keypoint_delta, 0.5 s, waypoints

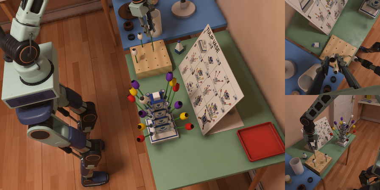R -99 1047 1094, 16 98 -8, -55 2 -84, 27. Base. Camera 1212, -11 82 56, 99 13 0

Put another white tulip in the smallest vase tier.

R531386341482502509494502514 B500500500
